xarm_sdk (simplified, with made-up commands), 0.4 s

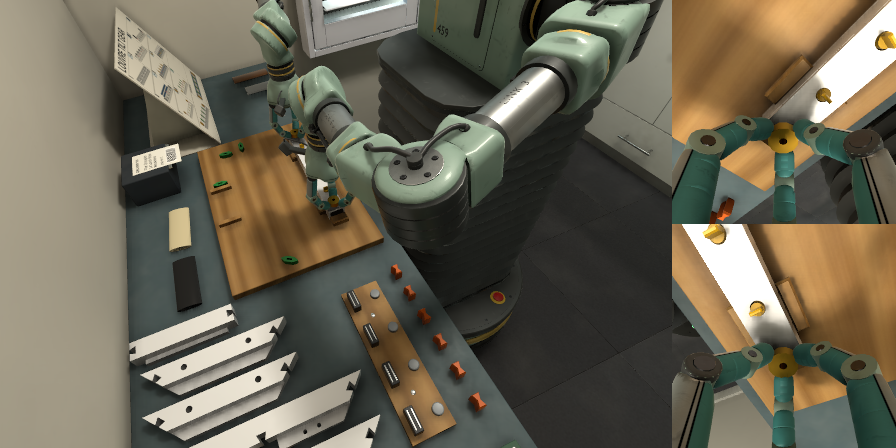R 392 -219 825, 0 1 -100, 56 -83 -1, 20, tips 0 -18 146, 15 9 146, -16 9 146. L 397 48 825, -2 0 -100, -30 -95 1, 20, tips 0 17 147, 17 -9 147, -16 -9 147. Base. Camera 558 547 1368, -20 -61 -77, -91 40 -8
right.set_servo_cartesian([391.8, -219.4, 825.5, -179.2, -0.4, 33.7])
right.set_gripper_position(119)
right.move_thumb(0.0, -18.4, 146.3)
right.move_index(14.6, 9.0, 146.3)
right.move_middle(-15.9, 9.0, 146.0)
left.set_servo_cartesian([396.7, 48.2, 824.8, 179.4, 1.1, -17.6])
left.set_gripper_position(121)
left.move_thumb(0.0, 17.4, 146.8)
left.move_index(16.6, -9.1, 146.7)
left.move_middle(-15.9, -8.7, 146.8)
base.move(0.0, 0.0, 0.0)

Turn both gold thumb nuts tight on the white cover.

right.set_servo_cartesian([391.1, -219.9, 826.1, -179.2, -0.3, 34.0])
right.set_gripper_position(180)
right.move_thumb(0.0, -24.5, 146.4)
right.move_index(20.5, 12.1, 146.4)
right.move_middle(-20.4, 11.5, 146.0)
left.set_servo_cartesian([396.8, 48.0, 825.3, 179.4, 1.1, -17.6])
left.set_gripper_position(187)
left.move_thumb(0.0, 24.1, 147.1)
left.move_index(22.1, -12.5, 147.0)
left.move_middle(-21.4, -12.0, 147.2)
base.move(0.0, -0.1, 0.0)
